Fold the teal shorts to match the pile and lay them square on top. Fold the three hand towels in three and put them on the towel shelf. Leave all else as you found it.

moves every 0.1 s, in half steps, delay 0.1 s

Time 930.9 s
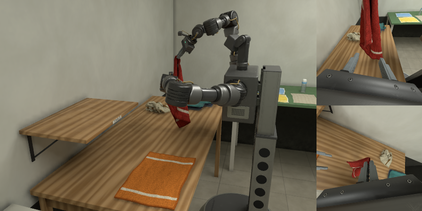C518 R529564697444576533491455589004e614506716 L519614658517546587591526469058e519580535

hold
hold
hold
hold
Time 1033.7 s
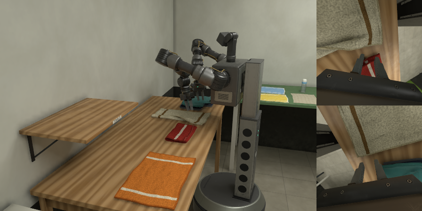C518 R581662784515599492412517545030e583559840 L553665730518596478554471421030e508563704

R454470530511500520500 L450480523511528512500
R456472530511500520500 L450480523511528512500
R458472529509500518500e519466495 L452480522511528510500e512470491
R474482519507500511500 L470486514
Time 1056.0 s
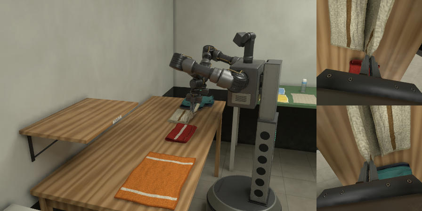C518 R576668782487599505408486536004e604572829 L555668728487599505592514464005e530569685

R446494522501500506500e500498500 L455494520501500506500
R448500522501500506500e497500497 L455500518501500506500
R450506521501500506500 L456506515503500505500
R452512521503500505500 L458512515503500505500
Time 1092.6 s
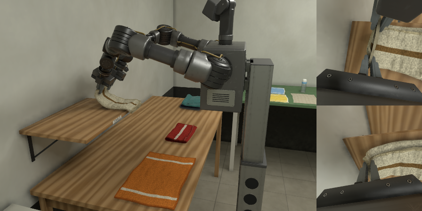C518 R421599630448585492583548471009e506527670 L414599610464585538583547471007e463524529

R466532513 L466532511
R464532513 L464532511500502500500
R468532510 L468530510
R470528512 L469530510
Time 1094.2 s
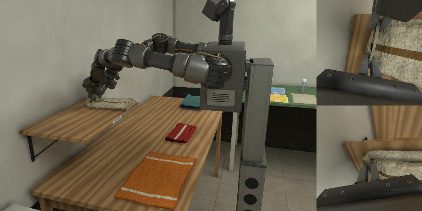C518 R408611634449586492583547471009e501538661 L402611614465586538583547471007e463537539

R494500501 L494498501
R488498503 L486498503
R485498506 L483498504
R485498506500500500510 L484498504500500500510
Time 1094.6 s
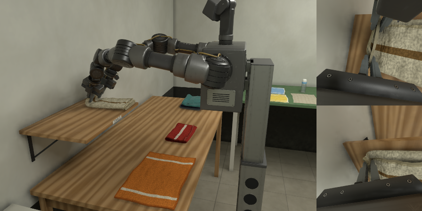C518 R406610635449586492584547471009e500539659 L399610615465586538583547471007e464538541

R485496506500500500507 L486496503500498502509
R486492503500502502523 L488494503500498502519
R488490503 L489492505500500502500
R490492502501500504500 L488492503
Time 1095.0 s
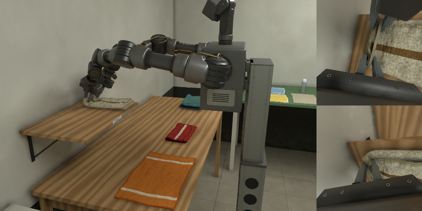C518 R403609636448585493583548471032e499540656 L396609616464585538583548472024e464539544

R491494504 L492494502500500502500
R492498502 L494498501
R488500503 L489500505500500502500
R483500504500500502500 L481502507501500504500
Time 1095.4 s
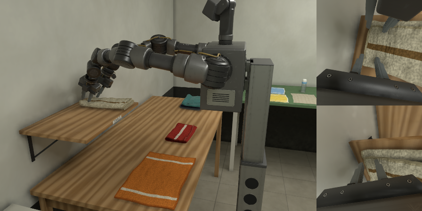C518 R402609637447585492583549471032e499540655 L395609616463585538583549472032e465539546

R477500508501500504500 L477500508
R477500508 L475500508501500504500
R476500510501500504500 L475500508
R479496507 L479498507501500504500
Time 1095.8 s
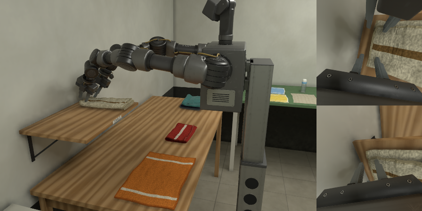C518 R397609638446584493582550472032e497543649 L390609618461584539582551472032e467544552

R492478502 L493476504
R505458497 L506456499
R515444494 L515442494
R523446492500502500504 L522446490500502498503
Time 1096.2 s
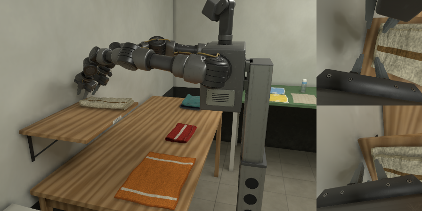C518 R397601638445583493581551472032e497540649 L390600618460583539581552472032e467539551

R541456481499506494500 L537456482497504495500
R561470470495508489507e521448540 L552472470493508489507
R571478461492508485500e520452538 L562478461492510485500
R575480460492510485503e518458530 L566480459494510483503
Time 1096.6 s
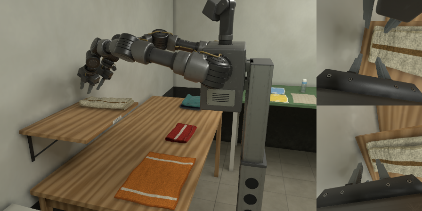C518 R407595633450586493582546467039e501530657 L399595613467587538582546467039e465529541

R577480460492510485500 L566478459494510483500e499452447
R575480460492510484503 L566480460492512485503
R575480462492510484500 L564480461492512485500
R573480463494510483504 L565480463492510484503
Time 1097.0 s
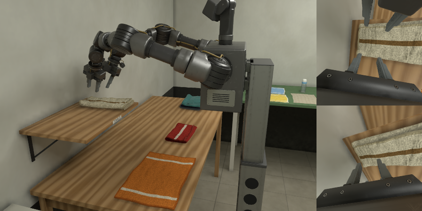C518 R422591625458590492584535459045e504523661 L412591605479591536584536459045e465520530

R575480460494510483500 L564480459492510484500
R574480459492510484503 L564480461492510484504
R575478460492512485500e514472507 L564480459494512483500
R575478460492512484503e517460502 L566478460492512484503
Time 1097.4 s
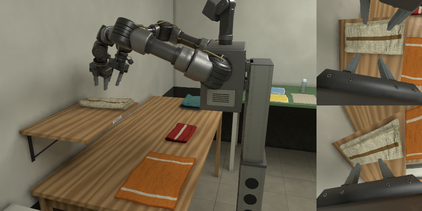C518 R437586617466594490583525451052e507519663 L425587597491594532584524451052e466514522

R575480460492510484500e518458498 L564478461492510485500
R571482461492510484500e517460496 L561480464492510485500
R547488476e514472497 L539488476
L516494490
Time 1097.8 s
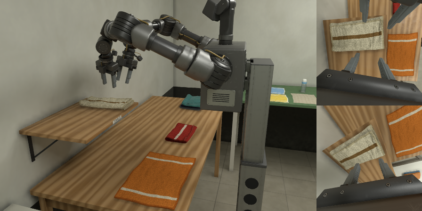C518 R450582610474596488582515444055e510511663 L436583590501596528582515445055e467510516

hold
L497502503500500498500
hold
R502500500
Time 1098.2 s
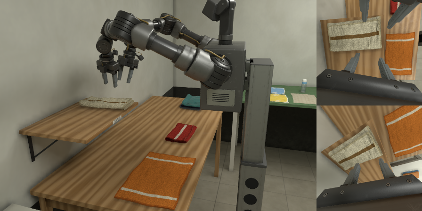C518 R450583610475596487582514444055e511510663 L436583590502596527582514445055e467510516

hold
hold
hold
R500500498
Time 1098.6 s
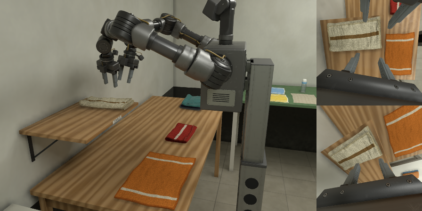C518 R451583610475596487582514444055e511510663 L437583589502596528582514445055e467510516

hold
R501498498
hold
R502498500
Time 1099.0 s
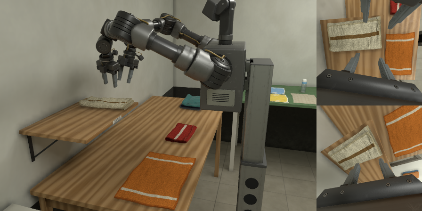C518 R450583610475596487582514444055e511510663 L436583590502596527582514445055e467510516

hold
B500500498
B500500492
B500500483
B500500473
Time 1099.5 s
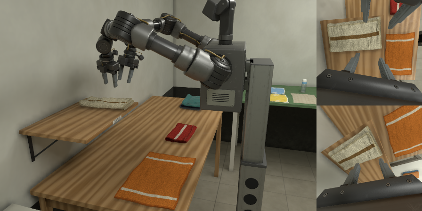C518 R451583611475596488581514443055e513510664 L437583591502596528582514444055e466510518

R503500505 L503500505 B500500464
B500500455
B500500447
B500500441
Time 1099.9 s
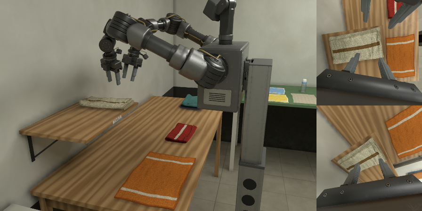C518 R457583627474596491574514435055e526510673 L441583608505596527575514435055e461510534

L500498502 B500500435
R502498501 B500500429
L502498501500502500500 B500500425
B500500421
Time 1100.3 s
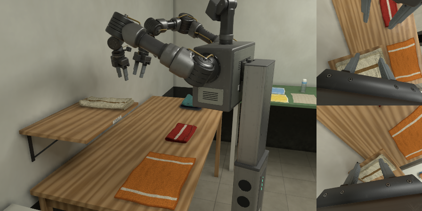C518 R471583651472596496560514421055e549510684 L451583636511596525561514422055e458510560

L502500501 B500500418
B500500416
L502500500 B500500415
B500500415
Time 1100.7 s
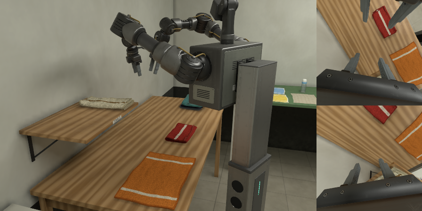C518 R495583677472596503540514409055e578510690 L472583667517596522539514409055e460510592

R502500500 B500500417
B500500418
B500500421
B500500426
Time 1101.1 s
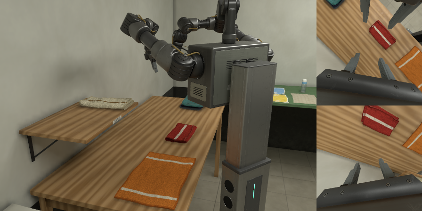C518 R525583696474596509517514402055e608510688 L500583692522596517516514402055e470510622

L500498498 B500500432
B500500438
R497498497 L497498497 B500500444
B500500452
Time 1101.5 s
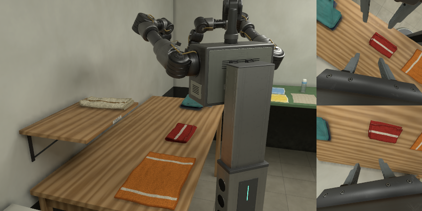C518 R551583705476596514497514401055e630510682 L526583706524596513497514401055e482510643

R498500499 L498500499 B500500460
B500500468
R496500499 B500500477
L496500499500498500500 B500500487
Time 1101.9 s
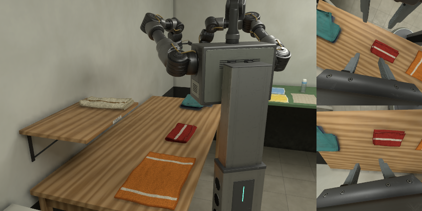C518 R567583709478596517486514402055e641510678 L543583713526596510486514402055e490510653

R496500499 L495500497
hold
hold
hold
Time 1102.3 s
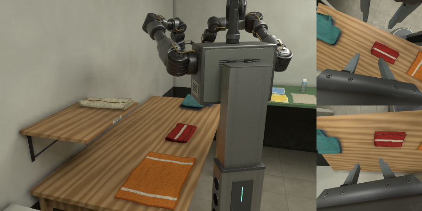C518 R568583709478596517485514402055e641510677 L544583713526596510486514402055e490510653

hold
hold
R500504500 L500504500
R500514498e500516500 L500514500e500516500
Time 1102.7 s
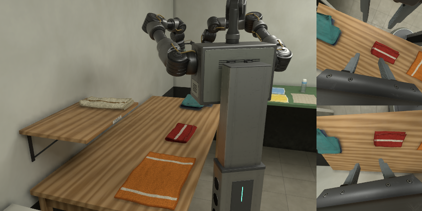C518 R568583709478596517485514402055e641511677 L544583713526596510486514402055e490510653

R500530498e500530500 L498530499e500530500
R500544500e500542500 L500544500e500542500
R500552502e500548502 L500552502e499548502
R500554500e500550502 L502554500e499550502
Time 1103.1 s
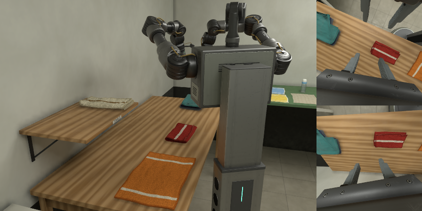C518 R568591709478596517485514402055e641518678 L543591713526596510486514402055e490518653

R500550500e500548502 L500550498e498548500
R500544500e500546500 L500544498e500546500
R500542498e500546500 L500542498e500546500
R500542500e500544500 L500542500e502544500
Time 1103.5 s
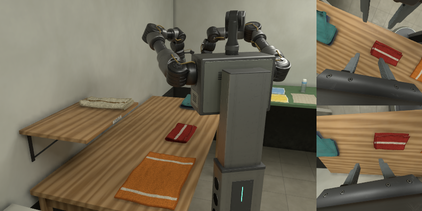C518 R568601709478596517485514402055e641528678 L543601713526596510486514402055e490528654

R500544500e500544500 L500544500e500544500
R500544500e500544500 L500544500e500544500
R500546500e500546500 L502546500e500546500
R500544500e500544500 L500544500e502544500
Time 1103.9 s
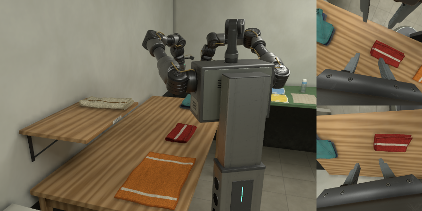C518 R568609709478596517485514402055e641537678 L543609713526596510486514402055e490537654

R500542500e500544500 L500542500e500544500
R500534500e500538498 L500534500e501538498
R501524498e501530496 L500524498e503530497
R501510498
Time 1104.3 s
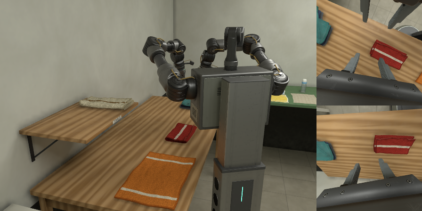C518 R568617709478596517485514402055e641545677 L543617713526596510486514402055e490545653

hold
R500498500 L502498500
hold
hold
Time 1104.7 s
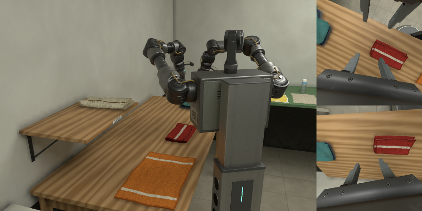C518 R568617709478596517485514402055e641545677 L544618712526596510486514402055e490545653

R498506500 L498506500
R495534495496504501500 L496534499496504501500
R489564490490508502500 L491564498492508502500
R487582491488510503500 L490582501488510503500
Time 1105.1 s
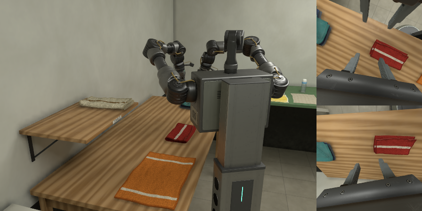C518 R567622708478596516483512402055e641550679 L543622712525596508484512402055e490549655

R486584495488510503500 L488584503488510503500
R487584491488510503500 L490584501488510503500
R489582488488510503500e490556517 L489582497488510503500
R489580488488510503500e491554515 L489580497488510503500
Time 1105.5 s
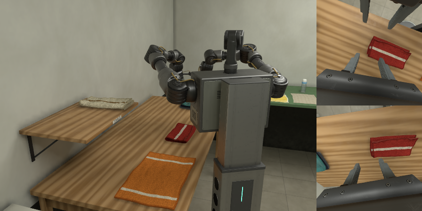C518 R564639707477597509476504403055e638562684 L541639713524597498477504403055e494558660

R487582491490510502500e489558513 L489582497490510502500
R485582491490510502500e486562512 L489582499490510502500
R487584489488510503500e488560509 L487582499488510503500
R487582489489510505500e487562507 L487582499488510503500
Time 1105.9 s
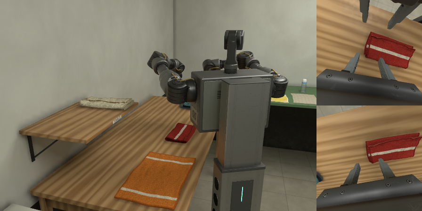C518 R562655705476597504469496405055e636574686 L538655712522597489470496405055e499569665

R489574490491510504500 L489574499490510502500
R494550493494506501500 L494548500
L498518500499502502500
R498500499 L500502500500500502500
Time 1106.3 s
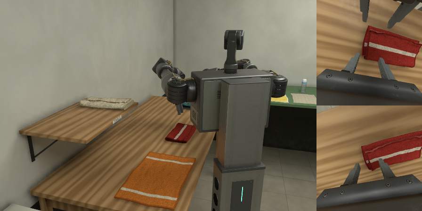C518 R560668703474597499464490407055e634582687 L537668712520596482465490407055e504576667

L500498498
hold
R498512500 L500512500
R494534501 L502534500
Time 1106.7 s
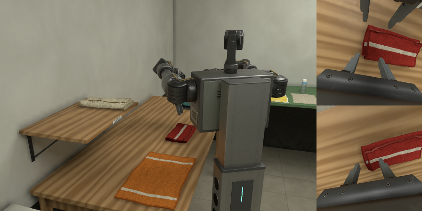C518 R560668703474597499464490407055e634582686 L536668712519597482465489407055e505576667

R490552502 L501552498
R488556503 L500556498
R488556503 L500556498
R488556501 L500556498
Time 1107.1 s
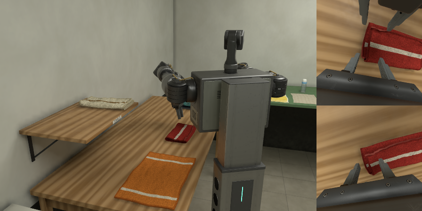C518 R557680704474597499464490407055e630590686 L537679712519596482465489407055e506584668

R492546500499500502500 L501546496
R496530501 L501530498
R498518500500500500500 L500518500
R500514500 L500514500
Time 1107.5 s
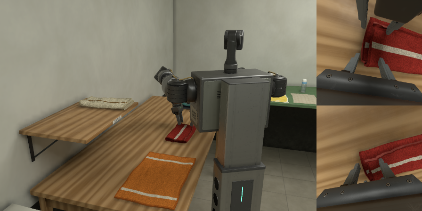C518 R556686704473596498465489407055e628596685 L537686711519596482464489407055e507590668

R500514500 L500514500
R500514500 L500516500
R500514500 L500516500
R502516500 L500514500
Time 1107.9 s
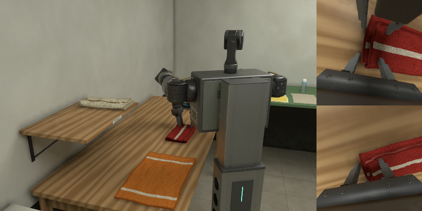C518 R556689704474596499465489407055e627598685 L537690711519596482465489407055e508592668

R500512498500500500492 L500510498500500500492
R499506494 L499506496
R498504492500500500490 L498504492500500500484
R499504494502500500490 L496504493
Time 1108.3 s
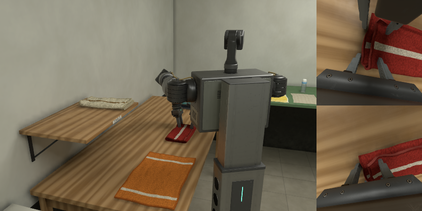C518 R556691703473596498465489407045e627599685 L537691711519596482465489407041e508593668

R499504494500500500490 L497504495502500500490
R499504494500500500494e498496500 L496504493
R498506492500500500490 L498506492500500500493
R498506492 L498506492
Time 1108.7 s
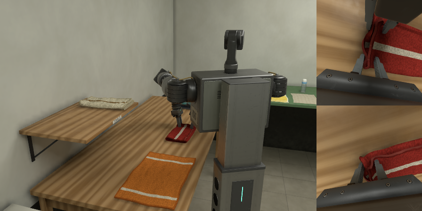C518 R555691701473596499465489407025e627598685 L536691709519597482465490407023e505592668

R499506494500500498490 L496506493500500498491
R498506492500500498500 L496506491
R498506492501500498492 L496508493500500500492
R498506490500500500500 L496508493
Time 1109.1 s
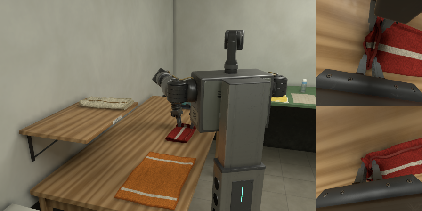C518 R555690700473596499464489407013e627598685 L535690708519596482465490407012e503591668

R498508490500500500494 L496508493500500500494
R498508492500500500494 L496508491500500500494
R496508491500500498495 L496508491500500500495
R496508493498500499495 L496508493500500500495
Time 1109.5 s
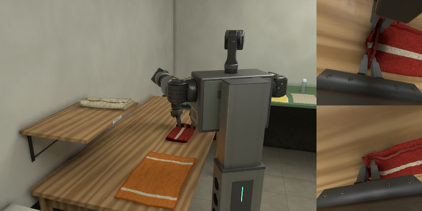C518 R555690699473596500464490407010e627598685 L535690707519597483465490407010e501591667

R499508496498500500495 L497508497498500500495
hold
R500500498 L497502497
R499486496 L497486497
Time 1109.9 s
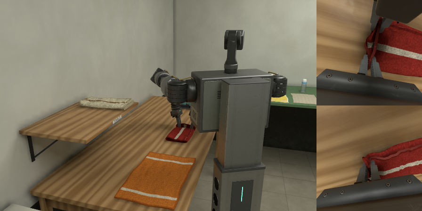C518 R554690699473596499464489407010e627598685 L535690706519596482465490407010e500591667

R497472495 L497472495
R499462496 L497462497
R501458496 L499458496
R501458498 L501458496
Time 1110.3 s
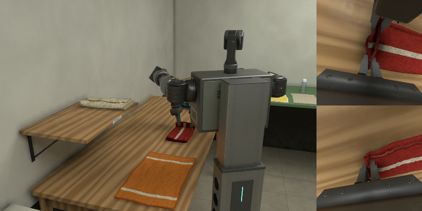C518 R554684698473596499464489407009e629594686 L534684706519597482465490407009e498585666

R500460498 L499460496
R498460499e500468502 L498458499
R498468499e500472500 L498468499
L500484498
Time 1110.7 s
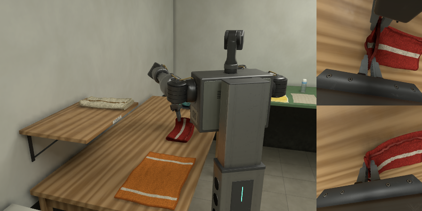C518 R554676698473596499464489407009e629588686 L534676705519597482465490407009e496580666

R501496498
hold
hold
R500500500
